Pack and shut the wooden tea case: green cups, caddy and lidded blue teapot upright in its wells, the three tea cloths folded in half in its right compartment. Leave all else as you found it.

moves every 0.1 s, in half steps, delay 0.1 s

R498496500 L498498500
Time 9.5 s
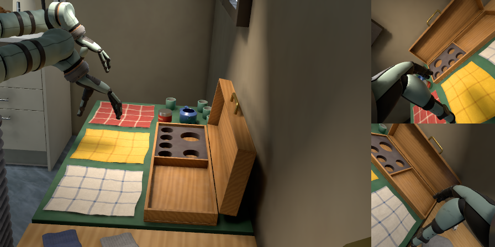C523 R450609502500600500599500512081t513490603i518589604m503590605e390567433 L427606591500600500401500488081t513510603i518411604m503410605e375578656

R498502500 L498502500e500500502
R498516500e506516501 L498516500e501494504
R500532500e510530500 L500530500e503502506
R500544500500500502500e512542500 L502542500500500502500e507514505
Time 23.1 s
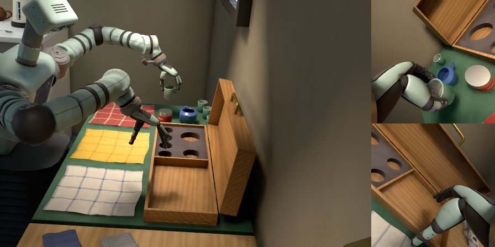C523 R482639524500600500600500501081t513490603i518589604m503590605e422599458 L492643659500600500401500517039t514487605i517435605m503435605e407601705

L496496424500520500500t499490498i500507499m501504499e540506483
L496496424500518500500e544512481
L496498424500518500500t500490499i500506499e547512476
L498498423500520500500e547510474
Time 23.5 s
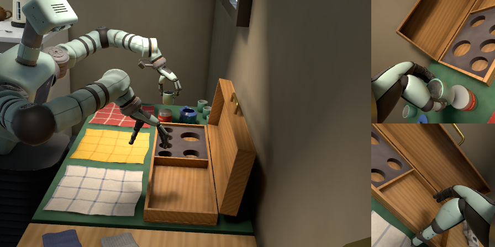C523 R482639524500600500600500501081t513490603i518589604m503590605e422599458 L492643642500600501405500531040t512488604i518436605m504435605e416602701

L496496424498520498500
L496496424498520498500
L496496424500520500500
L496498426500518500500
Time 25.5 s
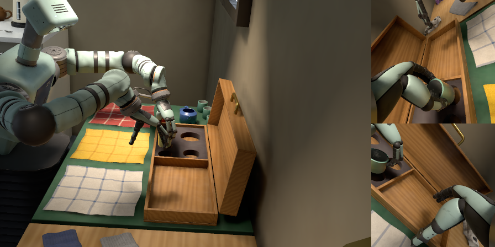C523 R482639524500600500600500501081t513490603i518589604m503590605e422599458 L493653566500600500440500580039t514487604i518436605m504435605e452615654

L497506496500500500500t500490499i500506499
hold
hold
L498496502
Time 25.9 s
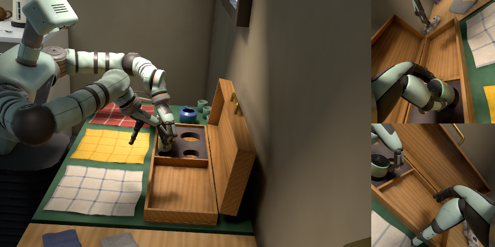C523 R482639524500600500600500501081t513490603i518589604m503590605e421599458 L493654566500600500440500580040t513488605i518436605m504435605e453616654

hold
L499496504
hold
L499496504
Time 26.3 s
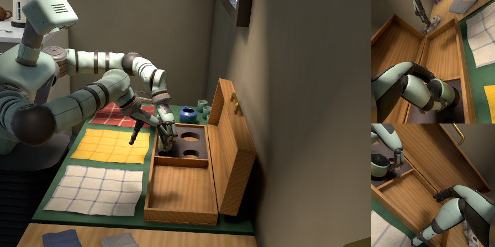C523 R482639524500600500600500501081t513490603i518589604m503590605e421599458 L493654566500600500440500580040t513488605i518436605m504435605e453616654

hold
hold
hold
L496498501
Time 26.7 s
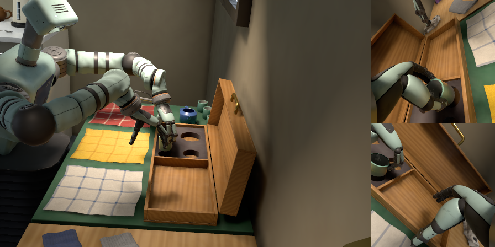C523 R482639524500600500600500501081t513490603i518589604m503590605e421599458 L493654566500600500440500580040t513488605i518436605m504435605e453616654

L498500500
L498504502
L498506502
L500508500
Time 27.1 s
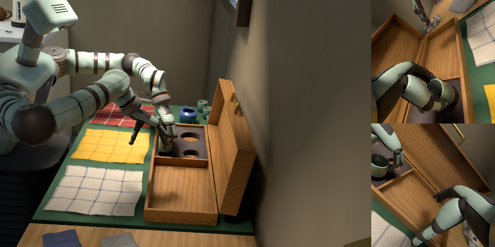C523 R482639524500600500600500501081t513490603i518589604m503590605e421599458 L493655566500600500440500580040t513488605i518436605m504435605e453616654

L500508500
L498508502
L498508502
L498506500
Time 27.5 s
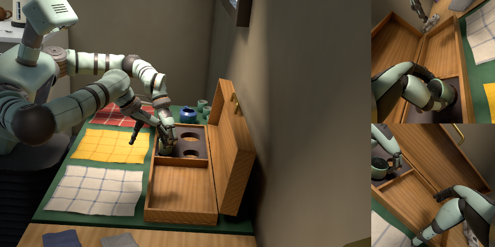C523 R482639524500600500600500501081t513490603i518589604m503590605e421599458 L493658566500600500440500580040t513488605i518436605m504435605e453618654

L498506500
L496508501
L496508503
L498508502
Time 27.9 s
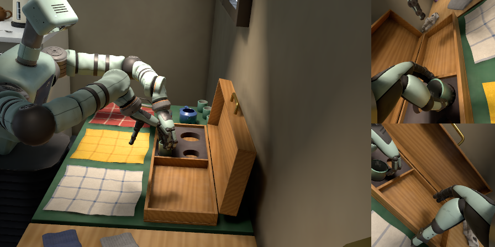C523 R482639524500600500600500501081t513490603i518589604m503590605e421599458 L493660566500600500440500580040t513488605i518436605m504435605e452620654

L498508502
L498508500
L498506500
L496506503
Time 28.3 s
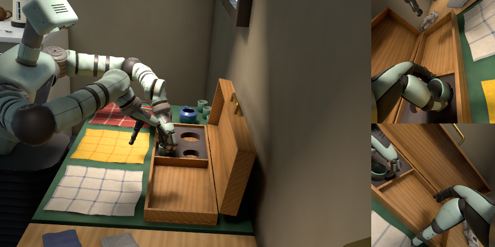C523 R482639524500600500600500501081t513490603i518589604m503590605e421599458 L493663566500600500440500580040t513488605i518436605m504435605e452621653

L496508503
L498508502
L498504502
L498504502t500488498i499507499m500504500
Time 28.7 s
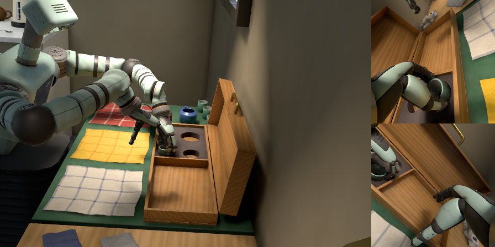C523 R482639524500600500600500501081t513490603i518589604m503590605e421599458 L493665566500600500440500580040t513487605i518436605m504435605e452622654

L498496502t500487498i499508499
hold
Lm500505499
hold
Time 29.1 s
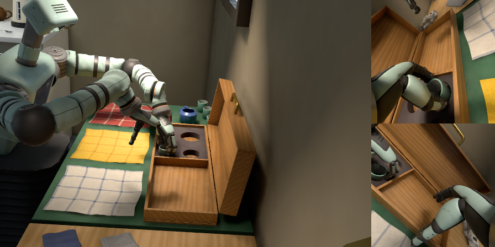C523 R482639524500600500600500501081t513490603i518589604m503590605e422599458 L493665566500600500440500580039t513487604i517436605m503435606e452622654

hold
hold
Lt500494499i500504499m500502499
Lt500499500i501500500m500500501
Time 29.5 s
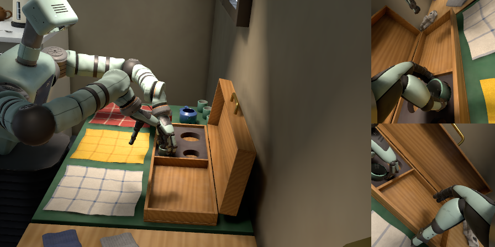C523 R482639524500600500600500501081t513490603i518589604m503590605e421599458 L493665566500600500440500580039t513487604i517436605m503435605e452622654

Lt500501500i500499500m500499500
Lt500501500i500498500m500498500
Lt500502500i499498500m500498500
Lt500503500i500497500m500497500
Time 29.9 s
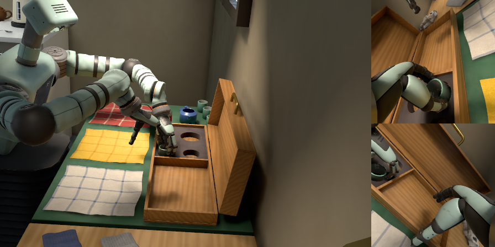C523 R482639524500600500600500501081t513490603i518589604m503590605e421599458 L493665566500600500440500580043t513489604i517433605m503433606e452622654

Lt500503500i500497500m500497500
Lt500502500i500497500
Li500498500
hold
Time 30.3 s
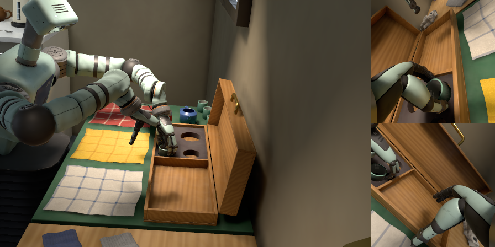C523 R482639524500600500600500501081t513490603i518589604m503590605e421599458 L493665566500600500440500580049t513492604i517430605m503430606e452622654

hold
hold
hold
hold
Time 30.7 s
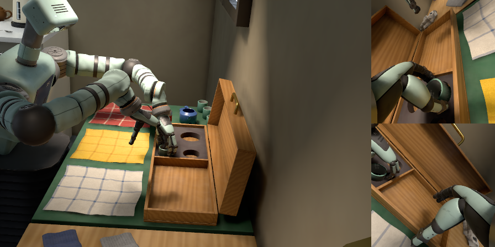C523 R482639524500600500600500501081t513490603i518589604m503590605e421599458 L493665566500600500440500580049t513492604i517430605m503430606e452622654

L498492502
L498484502
L496474501
L496464501
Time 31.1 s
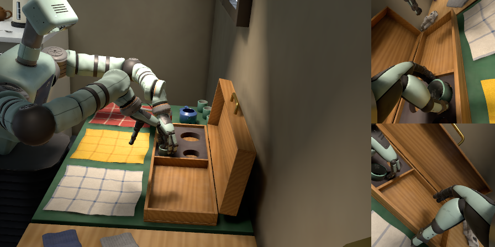C523 R482639524500600500600500501081t513490603i518589604m503590605e421599458 L493662566500600500440500580049t513492604i517430605m503430606e452621654

L498464502
L498472502
L498480500
hold
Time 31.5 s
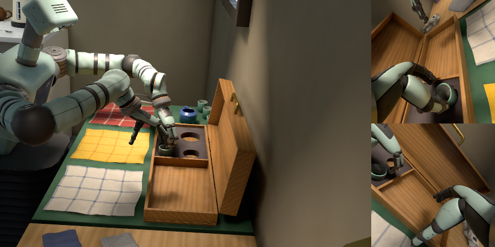C523 R482639524500600500600500501081t513490603i518589604m503590605e421599458 L493656566500600500440500580049t513492604i517430605m503430606e453617653

hold
hold
L496496503
Lt500502500i500497500m500497500
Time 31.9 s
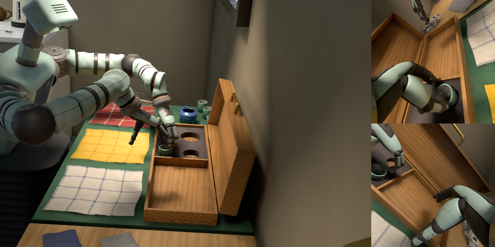C523 R482639524500600500600500501081t513490603i518589604m503590605e422599458 L493656566500600500440500580049t513492604i517430605m503430606e453617653

L497492509500498500500t500507500i500492500m500492500
L499486516500496500500
L501478530500494500500
L501470544500492500500
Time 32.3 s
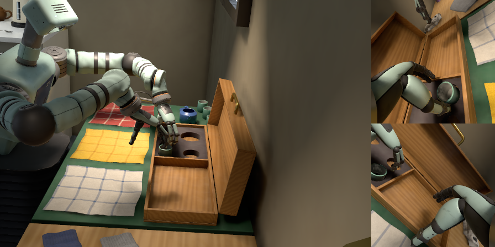C523 R482639524500600500600500501081t513490603i518589604m503590605e421599458 L493653569500600500438500578063t513498605i517423605m503423606e452615656

L503466558500492500500
L505468566500490500500
L505476568500486500500
L503486568500480500500
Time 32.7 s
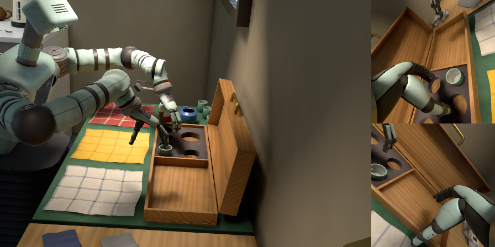C523 R482639524500600500600500501081t513490603i518589604m503590605e421599458 L495647583500600500431500573064t513499604i517422605m503422606e448611667

L503492570500480500500
L506496574500480500500
L506498576500480500500
L506496574500482500500
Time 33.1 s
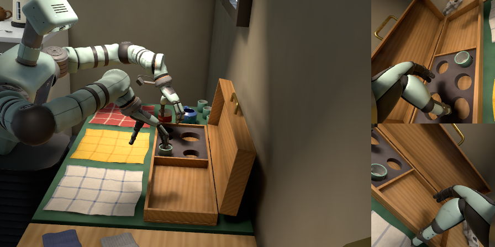C523 R482639524500600500600500501081t513490603i518589604m503590605e421599458 L496647599501600499421501561064t513499604i517422605m503422606e441610679

L506496574500482502500
L504498574502480502500
L504498574502480500500
L506496574500482500500
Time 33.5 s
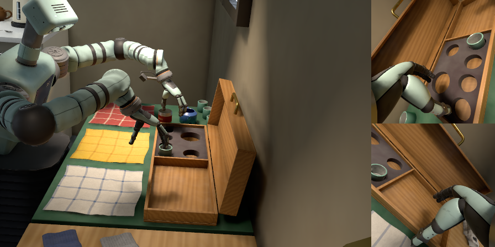C523 R482639524500600500600500501081t513490603i518589604m503590605e421599458 L497647616500600500413500548064t513499604i517422605m503422606e434609688

L508496574500482500500
L508498574500480500500
L510498573500480500500
L512500573502480500500
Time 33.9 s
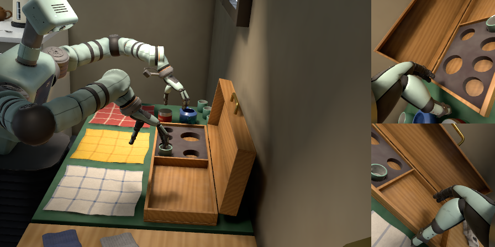C523 R482639524500600500600500501081t513490603i518589604m503590605e422599458 L500647633500600499406500535064t513499604i517422605m503422606e426607695

L515498570502480500500
L519500570500480500500
L521500570500482500500
L525500569502484500500
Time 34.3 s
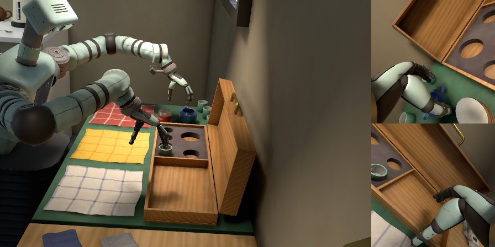C523 R482639524500600500600500501081t513490603i518589604m503590605e422599458 L504648649500600499402500521064t513499604i517422605m503422606e421607699

L529502566502486500500
L531502566500486500500
L532502564500486498500
L534502561502486498500e513504492
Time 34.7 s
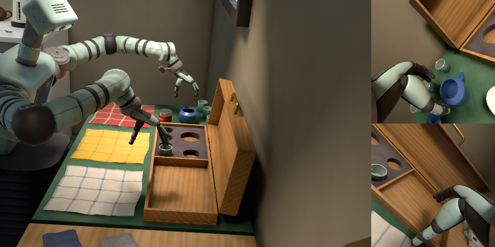C523 R482639524500600500600500501081t513490603i518589604m503590605e422599458 L511649664500600499400500510064t513499604i517422605m503422606e421608699

L538504561502486500500e518504487
L540502560500486500500
L540502560500486500500
L538504559502486498500
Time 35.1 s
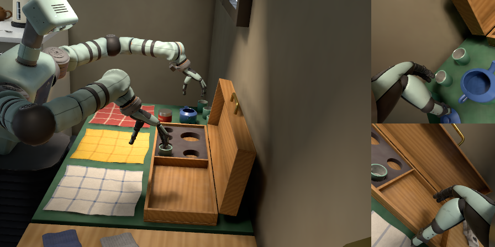C523 R482639524500600500600500501081t513490603i518589604m503590605e422599458 L520650678499600499400499499064t513499604i517422605m503422606e425609696

L538506559502486498500
L538510559502484500500
L532528546502488500500
L521546531502494498500
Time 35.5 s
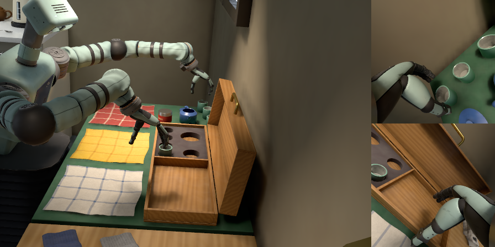C523 R482639524500600500600500501081t513490603i518589604m503590605e422599458 L528654690499600499401499489064t513499604i517422605m503422606e431613691

L509552517
L501550504
L498536498
L498520498
